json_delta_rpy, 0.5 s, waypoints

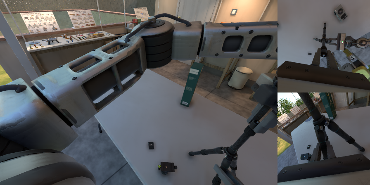R 420 -68 152, 64 69 -34, 65 -72 -25, 18. L 456 -67 365, 0 0 -100, -85 -53 0, 19. Base. Camera 108 54 623, 62 49 -61, 62 -79 0

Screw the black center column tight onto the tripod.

{"right": {"position": {"x": -0.2, "y": -0.2, "z": 0.7}, "rotation": {"roll": 0.3, "pitch": 0.0, "yaw": 0.0}, "grip": 0.14}, "left": {"position": {"x": 0.3, "y": -0.4, "z": 1.0}, "rotation": {"roll": 0.1, "pitch": -0.1, "yaw": 16.3}, "grip": 0.27}, "base": {"forward": -0.3, "left": -0.2, "turn_left": 0.0}}
